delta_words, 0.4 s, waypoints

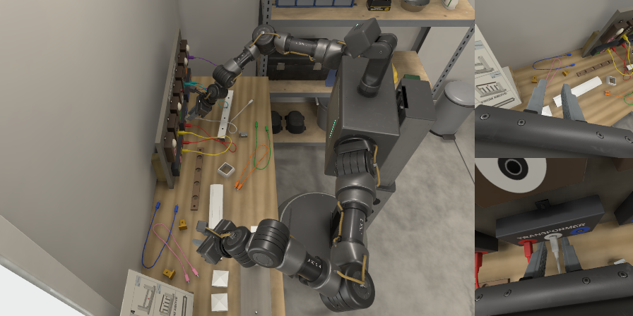R -229 1232 1144, -66 75 0, 1 0 100, 26. L -106 925 391, -57 71 41, 58 0 81, 26. Base. Camera 2101, 0 81 59, 100 0 0

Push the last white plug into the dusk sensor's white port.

R right 43 up 89 away 20 tipnear 1 cw 24 tipright 2 L right 1 up 1 B500500500
